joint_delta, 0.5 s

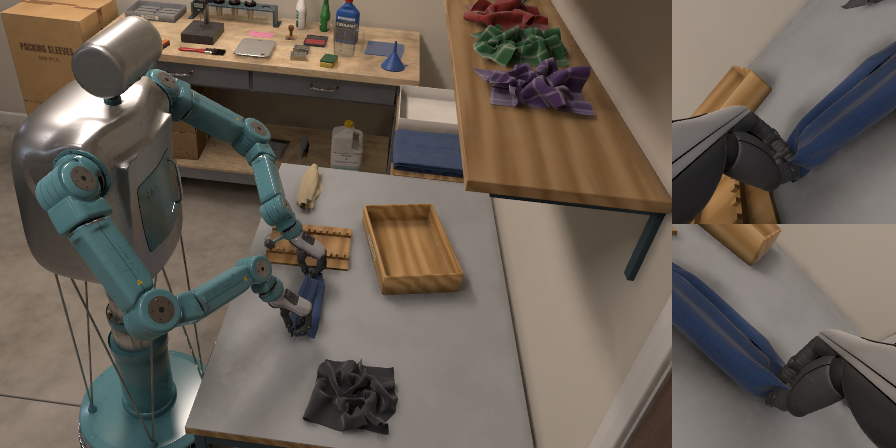R joints 46 27 -73 92 13 -68 69, 500 -109 817, 0 0 -100, 100 0 0, 1, tips 16 34 125, 22 51 126, 7 50 125. L joints 56 29 -86 92 18 -66 79, 502 110 818, 0 0 -100, -100 -1 0, 0, tips 16 -38 125, 21 -52 125, 5 -52 124. Torso joints 365. Base. Camera 673 -1177 1960, -7 80 -59, 99 13 6

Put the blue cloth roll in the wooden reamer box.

R511505488504508499508499t503537482i496476488m498489494 L501501500503504497498500t503466483i498521489m500508495 B500500500
